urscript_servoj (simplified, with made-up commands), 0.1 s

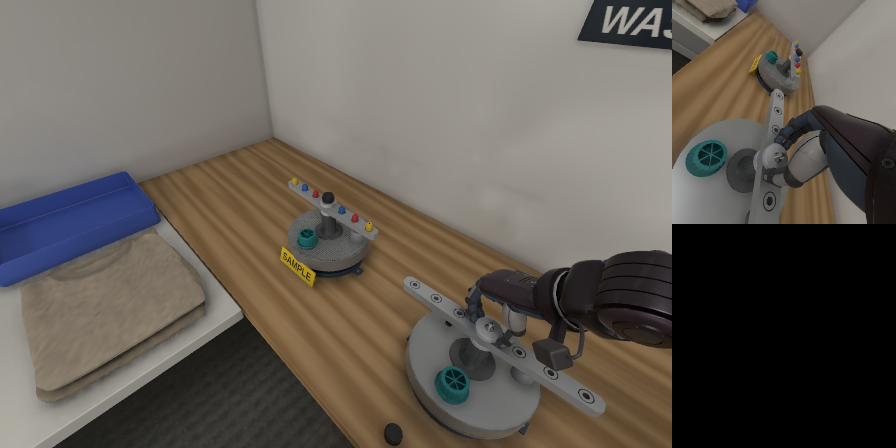R joints 115 38 -117 122 77 -38 36, 443 -12 159, 4 0 -100, 57 82 2, 32, tips 12 10 104, 20 54 106, 5 55 106, -8 36 49, -18 35 44. Torso joints 606. Base. Camera 124 43 538, 66 40 -63, 52 -85 0
servoj([2.0045, 0.6707, -2.0334, 2.1352, 1.3374, -0.6696, 0.6362])
rq_move(154)
set_thumb([0.012, 0.010, 0.104])
set_index([0.020, 0.054, 0.106])
set_middle([0.005, 0.055, 0.106])
set_ring([-0.008, 0.036, 0.049])
set_little([-0.018, 0.035, 0.044])
set_torso([0.606])
set_base([0.000, 0.000, 0.0000])

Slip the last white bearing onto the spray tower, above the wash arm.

servoj([2.0034, 0.6713, -2.0339, 2.1352, 1.3343, -0.6683, 0.6366])
rq_move(110)
set_thumb([0.012, 0.003, 0.104])
set_index([0.020, 0.067, 0.106])
set_middle([0.005, 0.068, 0.106])
set_ring([-0.008, 0.036, 0.050])
